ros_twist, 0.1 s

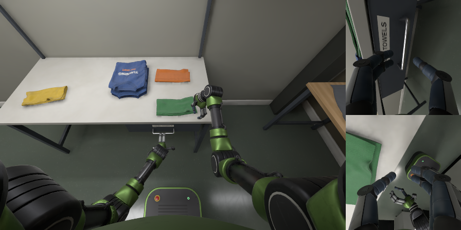R 603 -160 891, -17 1 -98, -80 -59 14, 32, tips 0 -25 145, 12 24 146, -12 24 146. L 505 72 722, 87 1 -50, -50 -1 -87, 42, tips 0 30 146, 12 -29 147, -12 -28 147. Base. Head 0 57. Camera 102 0 1663, 54 0 -84, 0 -100 0

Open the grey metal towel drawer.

right_twist: {linear: {x: 0.000, y: 0.000, z: 0.000}, angular: {x: 0.00, y: 0.00, z: 0.00}}
right_gripper: {position: 0.032}
right_thumb: {thumb_x: 0.000, thumb_y: 0.000, thumb_z: 0.000}
right_index: {index_x: 0.000, index_y: 0.000, index_z: 0.000}
right_middle: {middle_x: 0.000, middle_y: 0.000, middle_z: 0.000}
left_twist: {linear: {x: 0.095, y: -0.003, z: -0.057}, angular: {x: 0.00, y: 0.00, z: 0.00}}
left_gripper: {position: 0.035}
left_thumb: {thumb_x: 0.000, thumb_y: -0.014, thumb_z: -0.010}
left_index: {index_x: 0.000, index_y: 0.000, index_z: 0.000}
left_middle: {middle_x: 0.000, middle_y: 0.012, middle_z: -0.010}
cmd_vel: {linear: {x: 0.000, y: 0.000}, angular: {z: 0.00}}
head: {pan: 0.00, tilt: 0.00}
